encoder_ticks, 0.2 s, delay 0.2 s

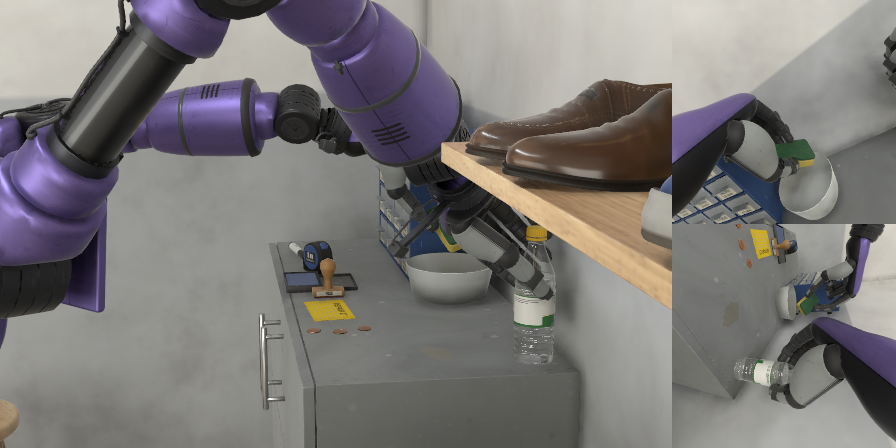R joints 8 140 -19 116 -66 -3 141, 790 -698 937, 53 -47 -71, 67 74 0, 54, tips 26 42 217, 37 123 219, 7 122 219, -22 118 213, -48 122 191. L joints 113 -17 -92 41 67 -34 39, 1009 -405 984, 36 -33 -87, -70 53 -49, 41, tips 27 -45 219, 42 -109 219, 11 -114 220, -17 -71 114, -37 -69 103. Torso joints 216. Camera -622 -1435 1350, 77 61 -20, 62 -78 -1
2135,3646,1835,3364,1295,2018,3657,54,26,42,217,37,123,219,7,122,219,-22,118,213,-48,122,191,3339,1849,1004,2517,2815,1665,2491,41,27,-45,219,42,-109,219,11,-114,220,-17,-71,114,-37,-69,103,216

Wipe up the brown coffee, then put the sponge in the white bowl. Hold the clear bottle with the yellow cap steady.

2135,3647,1836,3363,1295,2019,3658,39,27,59,214,36,111,217,7,118,218,-22,119,213,-48,122,191,3332,1849,995,2504,2782,1692,2495,26,27,-49,218,41,-109,220,11,-110,219,-17,-71,114,-37,-69,103,216
